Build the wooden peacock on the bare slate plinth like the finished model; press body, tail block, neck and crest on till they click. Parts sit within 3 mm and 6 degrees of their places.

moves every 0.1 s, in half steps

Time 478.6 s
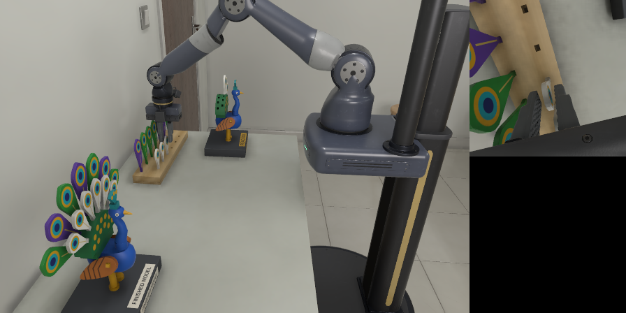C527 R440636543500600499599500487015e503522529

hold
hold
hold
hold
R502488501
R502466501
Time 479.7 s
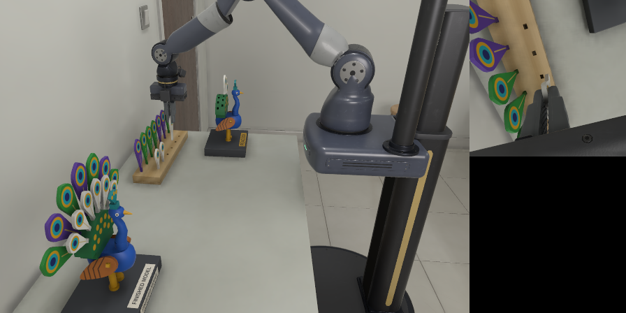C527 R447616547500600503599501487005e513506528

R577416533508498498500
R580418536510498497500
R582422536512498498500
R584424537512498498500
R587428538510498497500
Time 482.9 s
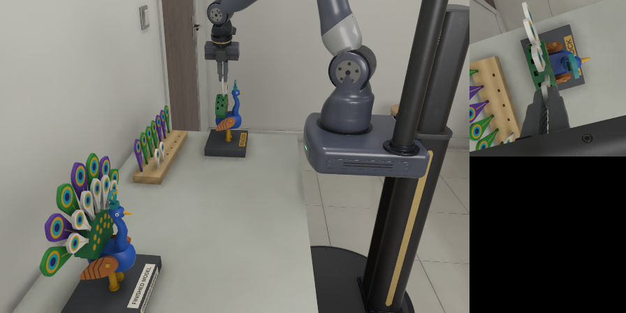C527 R489590568502598519599500489005e548480527

R501516504499502498500
R501516504
R501514502
R501510502
hold
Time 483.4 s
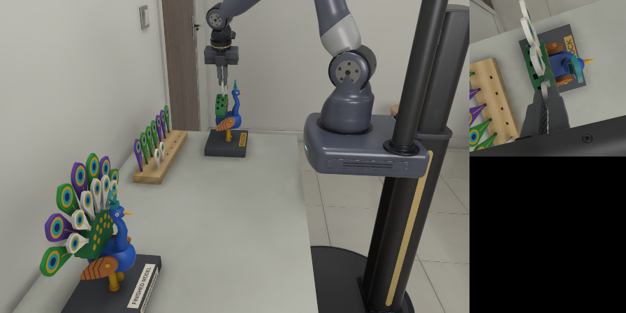C527 R489593569503598518599499489005e545481528

hold
R502502501500500500515
hold
hold
hold
R501486498
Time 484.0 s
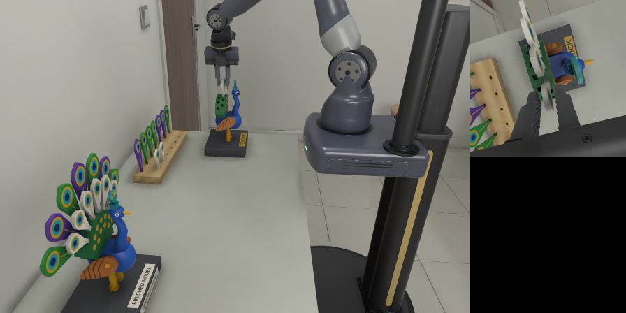C527 R489593569503598518599499489020e545481528

R500464494
R494452487
R488454481
R470474471498500501500
R445504462494500502500
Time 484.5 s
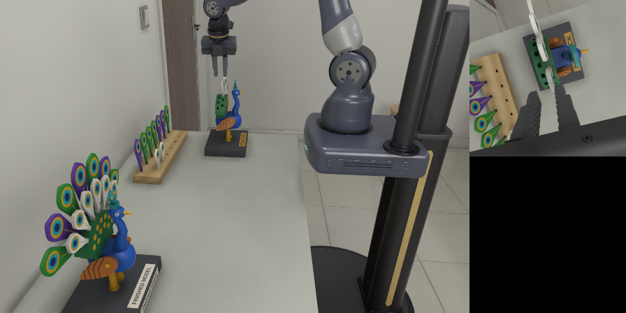C527 R486584565502598518599500489020e548479525

R425534452492502500500
R415552446492502500500
R412562443490502503500
R413566447490500503500
R415570448490500503500
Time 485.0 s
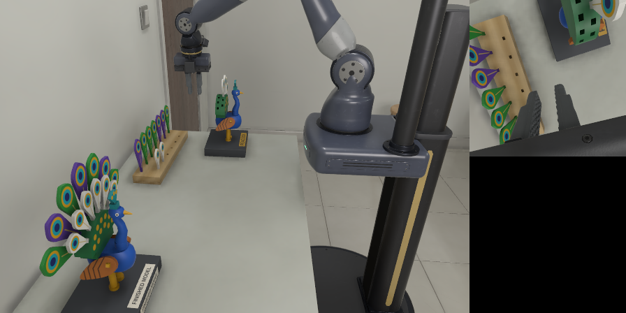C527 R463597551502599510599499488020e529490525

R415574448489502503500
R418576452490502503500
R421580453490502503500
R436578461492502502500
R456570474495500504500
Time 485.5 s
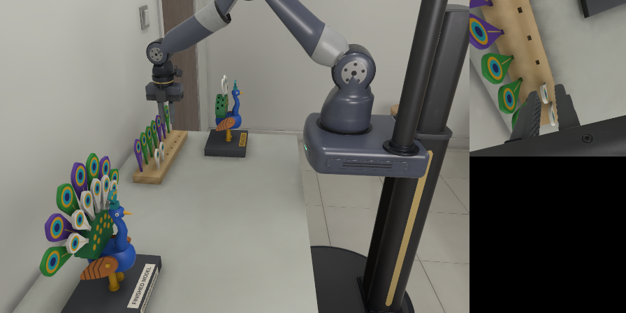C527 R442619537501600502599499486020e509510524

R474548485497500503500
R490520495
hold
hold
hold
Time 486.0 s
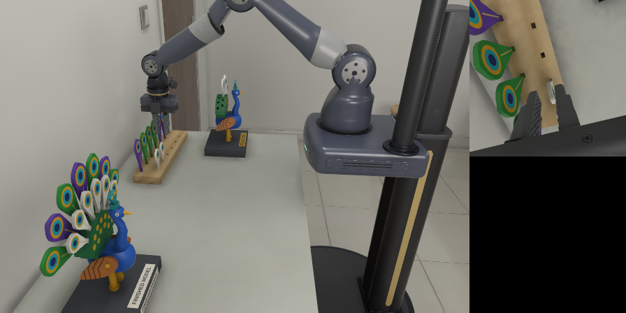C527 R439625535500600500599500486020e505515523

hold
R502498501
R503496503
hold
R502498501
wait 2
R499512484498500501500
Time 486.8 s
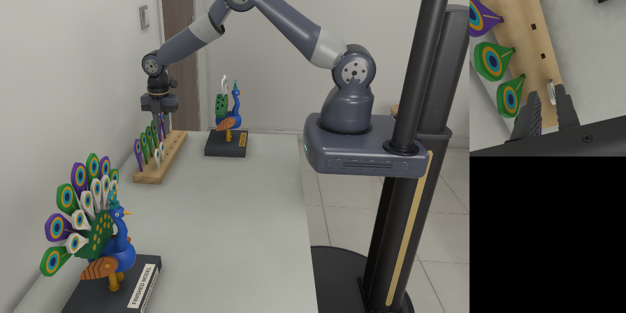C527 R439625535500600500599500486020e505515524

R499524469
R498536473
R499540484
R502536493
R503528497
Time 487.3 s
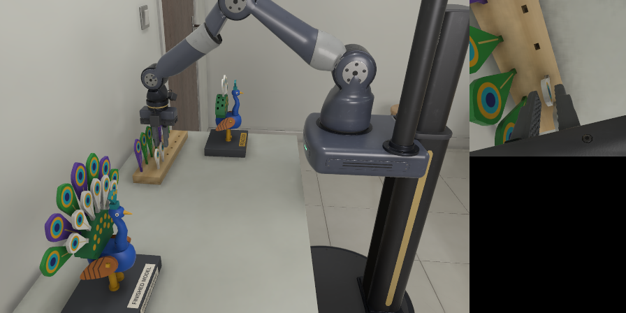C527 R438635530500600500599500486020e502520521

R502514501
hold
hold
hold
R500500500500498500486
hold
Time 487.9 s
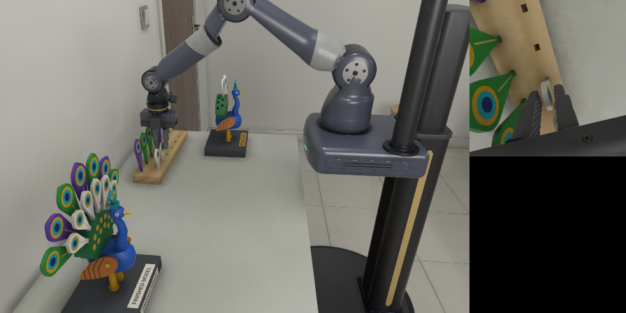C527 R438636530500600500599500487014e501521522

R502498499
hold
hold
hold
R502486501
R502460501
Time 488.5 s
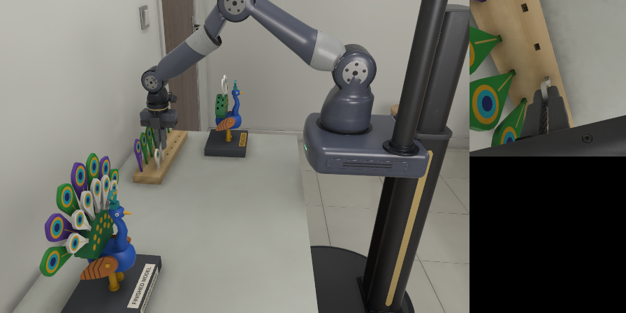C527 R438635530500600500599500487005e502521521

R512434505502500499500
R526420511510500499500
R548414521518500499500
R571410528526500496500
R588412536530498495500
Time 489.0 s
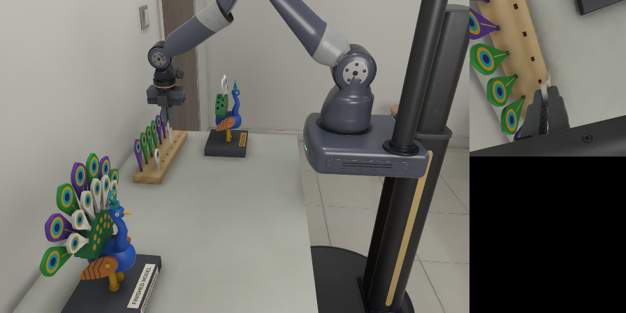C527 R448615534501599512599501487005e513503519

R593416539534498494500
R596420542536498495500
R599424543536498495500
R601430544532498495500
R602436546530498495500
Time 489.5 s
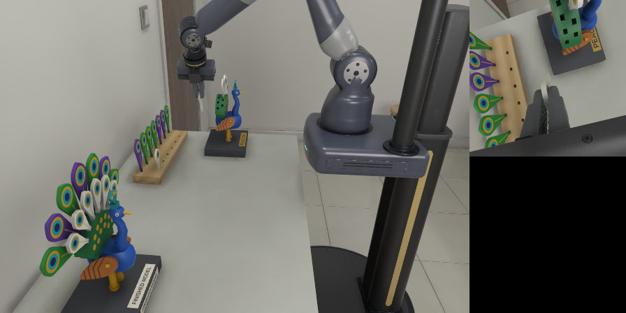C527 R473594546504591542599501489005e535484514

R587456547525500494500
R563482543518500497500
R537500533510500497500
R517502516
R506500505502500499500
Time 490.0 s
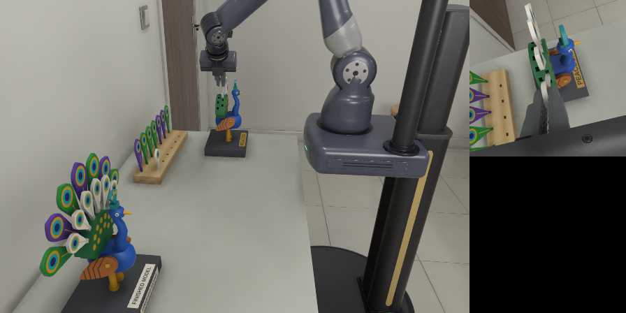C527 R488588555505584554599500490005e545479515

hold
hold
R499508504
R500516506
R500514508
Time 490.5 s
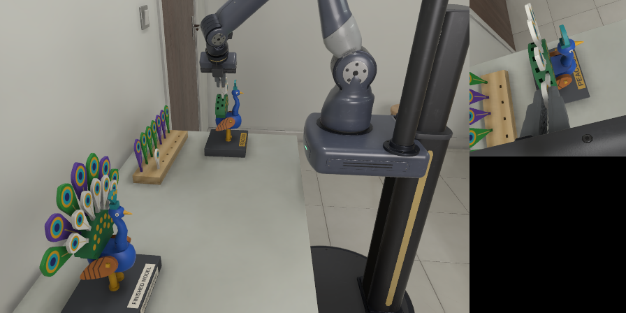C527 R488590556505584554599500490005e543480515

R502508506
R501506504
R501506504
R502506506
R502508508
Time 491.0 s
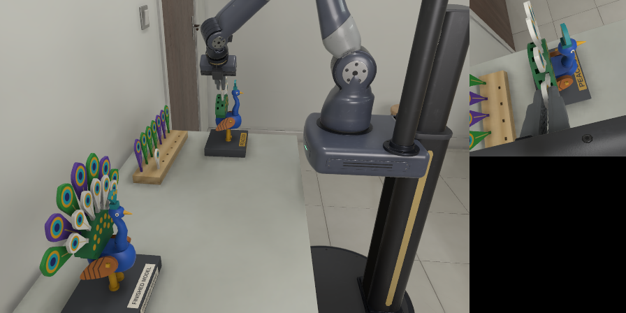C527 R488592557505584554599500490005e542481516

R503512510
R503514510
R503516510
R503514510
R502510508
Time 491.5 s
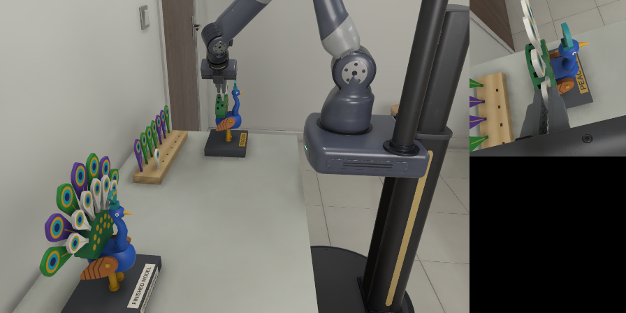C527 R488596559505584554600500490005e539482517

R502508506
hold
hold
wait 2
R502500501500500500515
hold
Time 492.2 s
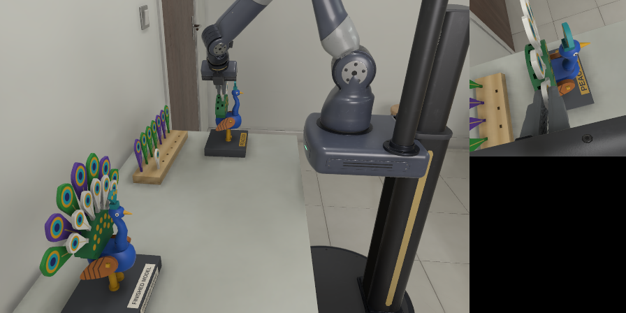C527 R488597560505584554600500490007e538483518

hold
hold
R500490494
R499472484
R494460473498500501500
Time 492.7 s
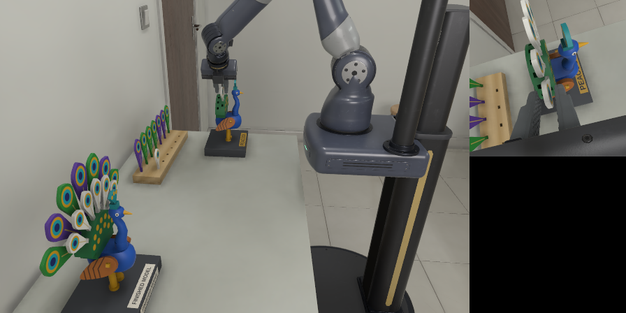C527 R488595558505584554600500490020e540482517

R487460464496500501500
R470476457492500500500
R446500452486502502500
R425526447480502502500
R416544444474502504500
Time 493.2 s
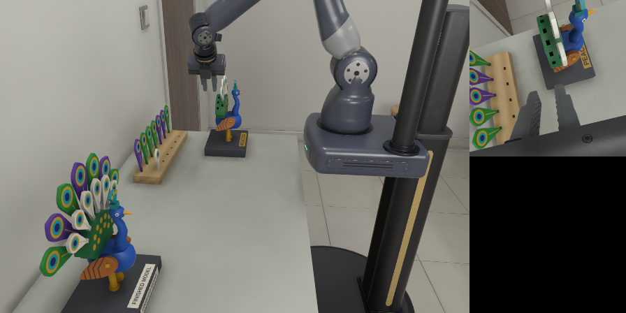C527 R477592546505589545599500489020e537483514

R412552445472502504500
R408558446468500505500
R411562448468500505500
R414564451468502505500
R416568452470502505500
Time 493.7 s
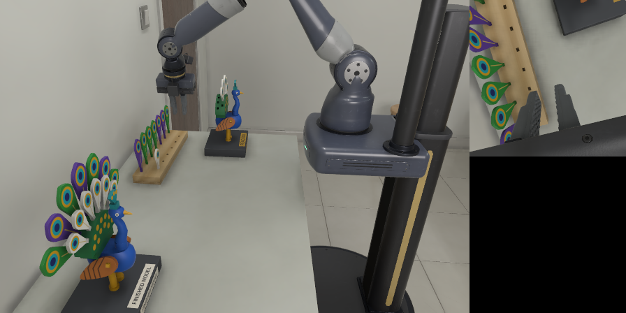C527 R453608531502598519599500488020e518497515

R420572455472502504500
R432572462476502503500
R453564475482500503500
R476544489489500503500
R493520498
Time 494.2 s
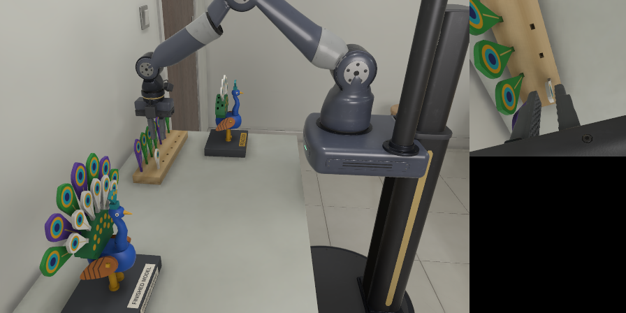C527 R437625522501600500599499487020e504514516

hold
hold
hold
R500510485
R496524472
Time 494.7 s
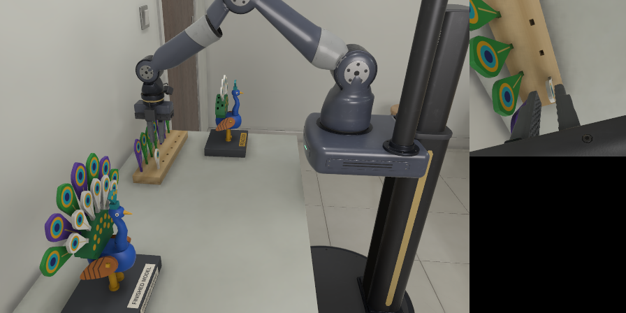C527 R437627520500600500599500487020e504515516

R496536474
R500538487
R501532496
R502526499
R502514501
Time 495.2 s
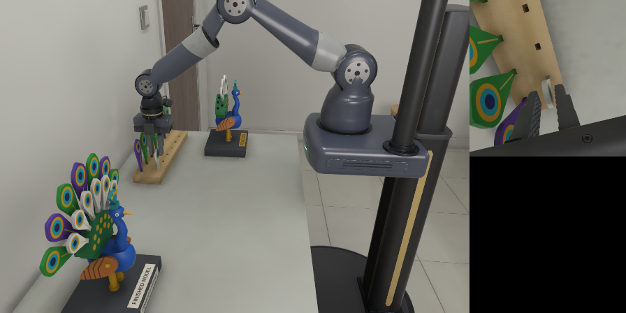C527 R436636517500600500599500486020e501521514

R502504501
hold
hold
R502498501500500500486
hold
hold
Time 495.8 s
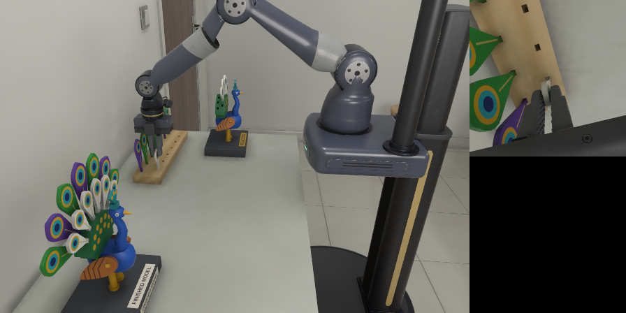C527 R436636517500600500599500486006e500521514

hold
R502496499
R502476499
R504454501
R514436506508500500500
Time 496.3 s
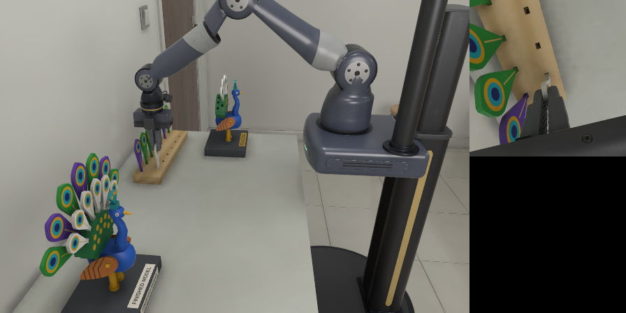C527 R437630518500600501599500486005e502518514

R529428514518500499500
R558426524532500496500
R582430536544498495500
R596432542552498493500
R599438545556498491500
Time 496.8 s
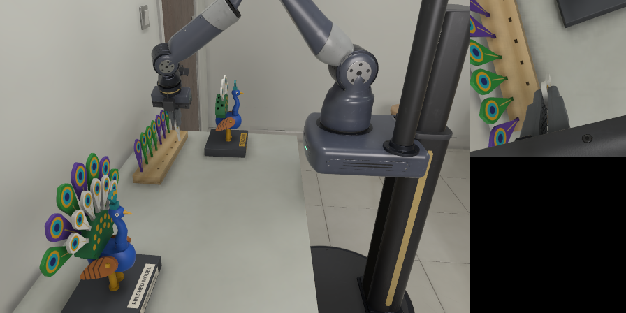C527 R456611526503593536599501488005e515500508

R602442548560498492500
R603444550558498493500
R604448552556498491500
R600458555550498493500
R580476555540500494500
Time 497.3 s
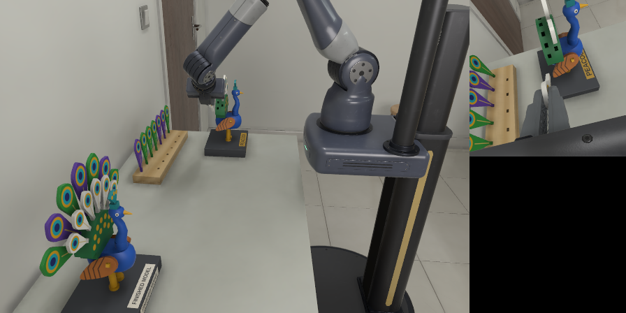C527 R482598540507565576600501491005e525491502

R555492550528500496500
R528500531
R512500511
hold
hold
hold
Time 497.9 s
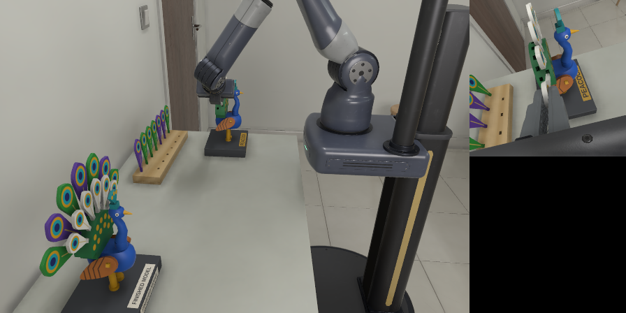C527 R487598545508558581600500490005e525491503

R501498502502500499500
R501500504
R503506510
R504508513
R504506513
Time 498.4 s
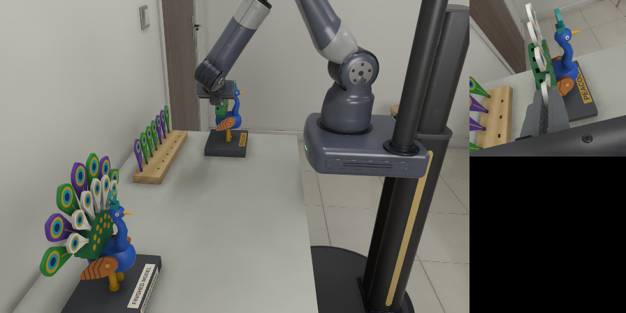C527 R487599547508557582600500490005e524492503

R503504510
R502504508
R502504508
R502504508
R501506510
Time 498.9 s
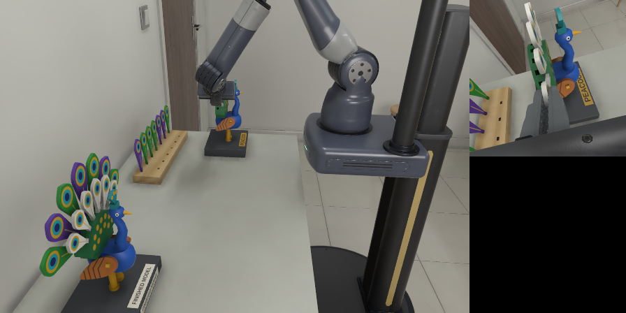C527 R487600549508557582600500491005e523493504

R502508514
R503510518
R505510517
R504508513
R503506510
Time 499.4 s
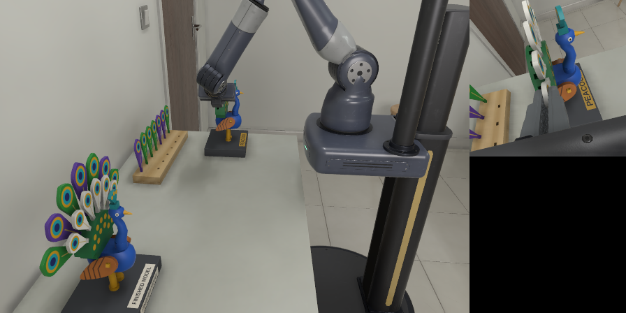C527 R488603553508557582600500490005e522494507

R502504506
hold
hold
R501500504498500501515
hold
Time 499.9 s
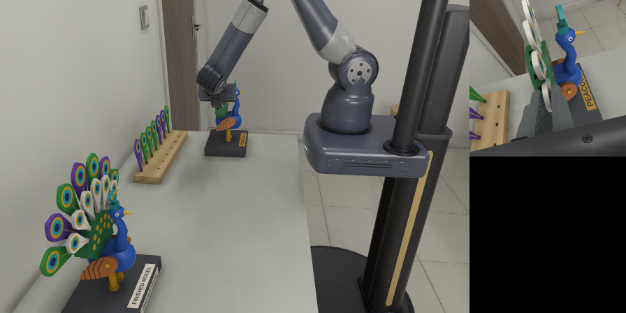C527 R488603553508557582600500490016e521494507

hold
hold
R501492489
R500478471
R490470455496500501500
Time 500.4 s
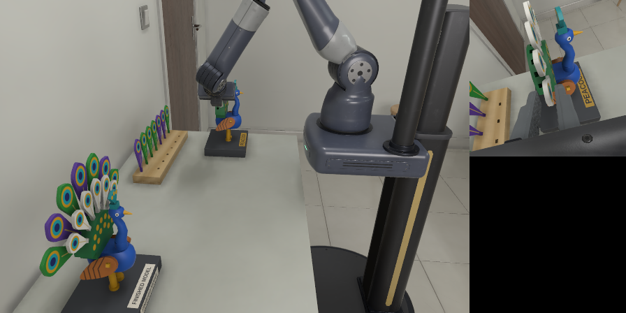C527 R487601549508558581600500490020e523493506

R476470449490500501500
R449482455480502502500
R413496462466502504500
R388510467454502506500
R379520474445502506500
